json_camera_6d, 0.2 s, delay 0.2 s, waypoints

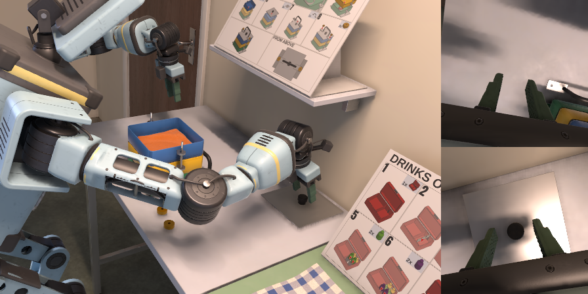R 235 126 1216, 24 74 63, 52 45 -73, 56. L -156 -173 1453, 7 82 57, 56 44 -70, 36. Base. Camera 711, 9 -87 -48
{"right": {"position": [0.235, 0.126, 1.216], "rotation": [0.823, -0.496, 0.277, 0.517, 0.451, -0.728], "gripper": 0.056}, "left": {"position": [-0.156, -0.173, 1.453], "rotation": [0.823, -0.372, 0.429, 0.563, 0.441, -0.699], "gripper": 0.036}, "base": [0.000, 0.000, 0.000]}

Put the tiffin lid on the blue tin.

{"right": {"position": [0.233, 0.143, 1.225], "rotation": [0.823, -0.496, 0.277, 0.517, 0.450, -0.728], "gripper": 0.009}, "left": {"position": [-0.156, -0.173, 1.453], "rotation": [0.826, -0.370, 0.425, 0.559, 0.441, -0.703], "gripper": 0.036}, "base": [0.000, 0.000, 0.000]}
